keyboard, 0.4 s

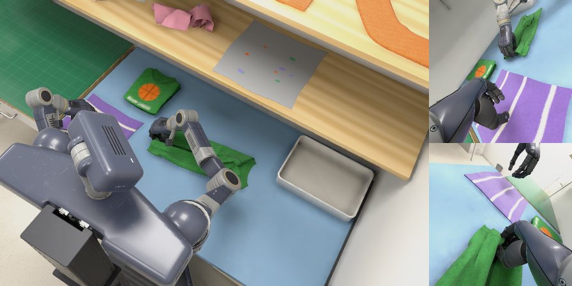R -144 1410 854, 0 100 0, -93 0 37, 0, tips 17 49 117, 21 62 123, 4 65 123, -13 68 122, -28 70 109. L -431 1322 867, 0 100 0, -90 0 -44, 27, tips 15 -26 124, 21 -67 125, 4 -68 125, -12 -68 122, -28 -70 110. Base. Camera 2224, 5 86 52, 100 -6 0

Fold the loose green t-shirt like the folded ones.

R> d3 f1 s2 thumb -2 -10 7 index 0 2 2 middle 0 -1 0 ring 0 -6 0 little 0 -5 0
